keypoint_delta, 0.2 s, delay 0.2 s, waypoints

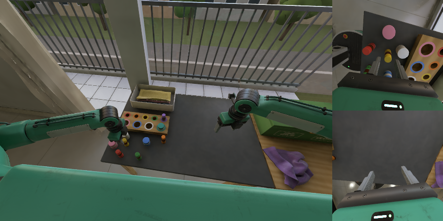R 295 541 302, 0 100 0, 99 0 15, 80. L -238 627 290, 0 100 -1, 8 1 100, 42. Base. Head 5 52. Camera 721, 0 79 61, 100 0 0

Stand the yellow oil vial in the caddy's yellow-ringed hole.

R500500501500500499500501498 L499506499500501502501501502 B499500500 E503500
